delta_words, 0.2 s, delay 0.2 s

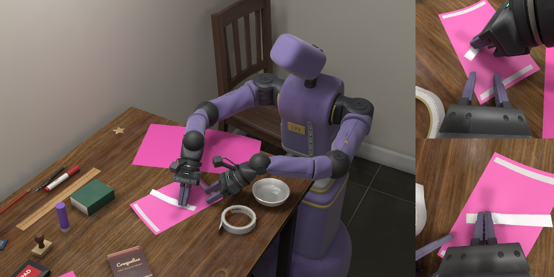R -81 1028 1128, -18 78 -60, -96 0 29, 1. L -4 1029 1157, -81 58 -8, -9 0 100, 32. Camera 1044, -1 58 81, 100 1 0

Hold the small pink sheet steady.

R left 2 down 1 away 1 tipaway 0 open 1 L right 1 down 5 tipright 1
